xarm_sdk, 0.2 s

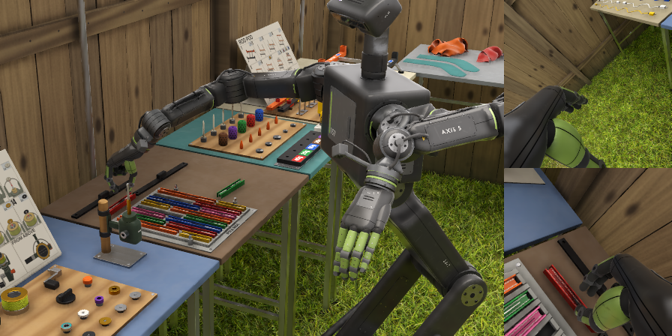R 623 -335 863, -1 -1 -100, 93 -36 0, 20, tips 15 29 124, 23 64 126, 6 64 125, -10 40 66, -22 39 59. L 291 529 1058, 0 0 -100, -76 -65 0, 96, tips 15 12 123, 21 -106 124, 4 -106 125, -13 -107 122, -28 -104 102. Base. Camera 834 1650 1753, -27 -88 -39, -96 28 1
right.set_servo_cartesian([622.9, -334.6, 862.7, -179.9, 0.7, 68.7])
right.set_gripper_position(176)
right.move_thumb(15.1, 29.4, 124.3)
right.move_index(23.4, 64.4, 125.7)
right.move_middle(6.4, 64.1, 125.1)
right.move_ring(-9.7, 39.7, 65.9)
right.move_little(-21.7, 39.3, 59.4)
left.set_servo_cartesian([290.7, 528.7, 1057.9, -179.8, -0.2, -49.3])
left.set_gripper_position(850)
left.move_thumb(15.1, 12.0, 123.1)
left.move_index(21.1, -105.6, 124.2)
left.move_middle(4.0, -106.2, 125.3)
left.move_ring(-12.5, -106.9, 121.5)
left.move_little(-28.1, -104.4, 102.2)
base.move(0.0, 0.0, 0.0)

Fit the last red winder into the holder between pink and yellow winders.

right.set_servo_cartesian([631.8, -337.1, 856.6, -180.0, 0.3, 59.7])
right.set_gripper_position(179)
right.move_thumb(15.3, 29.3, 124.3)
right.move_index(23.4, 65.1, 125.7)
right.move_middle(6.4, 64.5, 125.1)
right.move_ring(-9.7, 39.9, 65.1)
right.move_little(-21.5, 39.3, 59.5)
left.set_servo_cartesian([290.6, 528.7, 1057.9, -179.8, -0.2, -49.3])
base.move(0.2, 0.0, 0.0)
